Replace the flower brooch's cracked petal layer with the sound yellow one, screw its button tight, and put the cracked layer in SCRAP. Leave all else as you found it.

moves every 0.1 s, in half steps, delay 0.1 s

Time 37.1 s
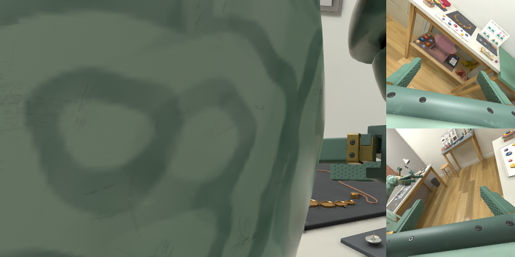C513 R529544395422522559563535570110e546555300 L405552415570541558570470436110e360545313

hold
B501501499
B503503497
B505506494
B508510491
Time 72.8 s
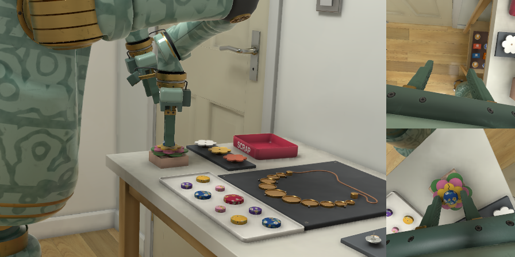C513 R488587576500600500501500600038e516502515 L476573636526595516532507406066e395529655

R498498499500610500500
R498500499498610499500
R500500500500610500500e506524495
R500498500501608498500
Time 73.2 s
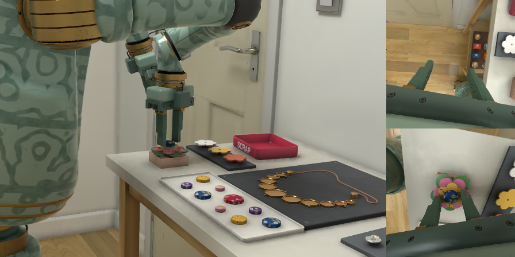C513 R488587575499600500572501569038e517505514 L476573636526595516532507406066e395529655

R499500497500608500500
R499498497500610500500
R498500499500610500500
R500500500500610500500
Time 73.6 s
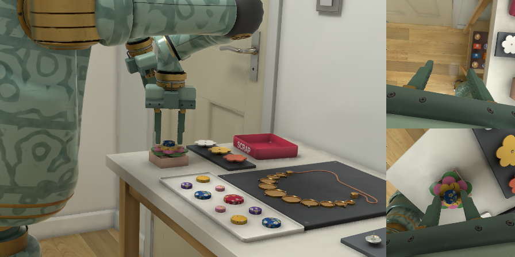C513 R488587575500600500600500498038e518510513 L476573636526595516532507406066e395529655

R500500500500610500500
R500498500500610500500
R499500497498610499500
R499500497498608499500
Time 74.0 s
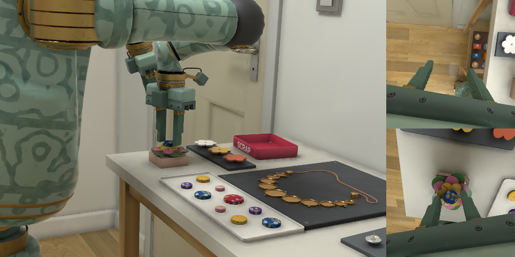C513 R488587576500600500569500427038e519514512 L476573636526595516532507406066e395529655

R500500500500608500500e500534494
R500498500500610500500
R498500499500608500500
R498500499500608500500
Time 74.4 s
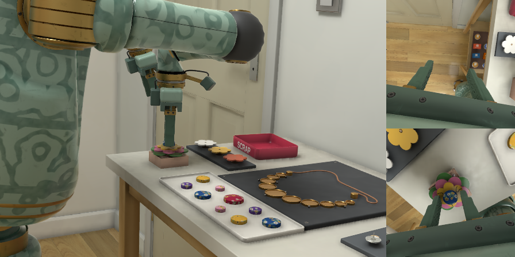C513 R488587575499600500497500400038e519521510 L476573636526595516532507406066e395529655

R498500499500610500500
R500500500500610500500
R500502500498610499500
R501502498498610499500
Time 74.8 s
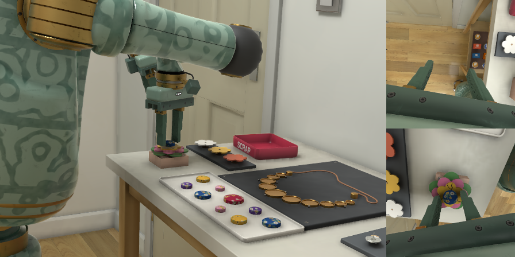C513 R488587576500600500421500438038e518528509 L476573636526595516532507406066e395529655

R499500497500602500500
R498500499500566500500
R498500499500526500500
hold
